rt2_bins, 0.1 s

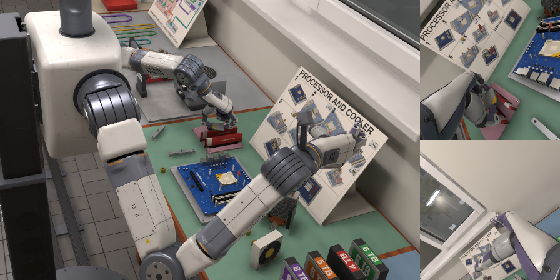R 499 -393 410, 46 88 -10, 89 -46 -1, 96, tips 15 -12 123, 21 106 124, 4 106 125, -13 107 122, -28 104 102. L 501 128 68, 3 5 -100, -90 44 -1, 22, tips 17 -21 107, 17 -71 108, 6 -45 64, -10 -41 58, -22 -42 52. Camera -166 -1168 1008, 37 74 -56, 92 -39 8

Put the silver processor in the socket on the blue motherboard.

0 128 128 128 128 128 128 0 128 128 128 128 128 128 128 128 128 128 128 128 128 128 128 125 119 129 127 128 115 238 128 128 128 128 128 128 128 128 128 128 128 128 128 128 128
